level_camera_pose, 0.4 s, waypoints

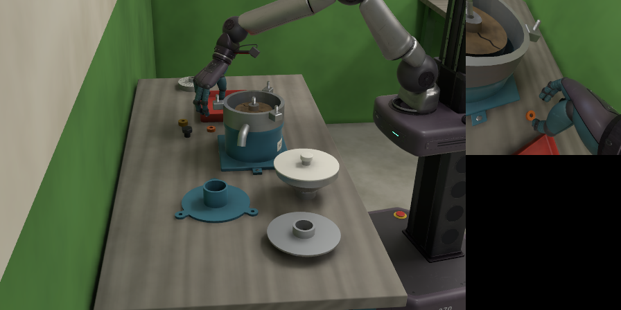R -63 706 1594, 0 100 0, -69 0 -72, 46, tips 15 16 124, 24 77 125, 7 77 125, -10 41 62, -22 40 57. Base. Camera 784, 0 48 88, 100 0 0
R484677649500600500431500428046t500500500i500500500m500500500r500500500l500500500 B500500500

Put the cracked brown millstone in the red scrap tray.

R500646630500600500412500452046t500501500m499500500r500499504l501499503
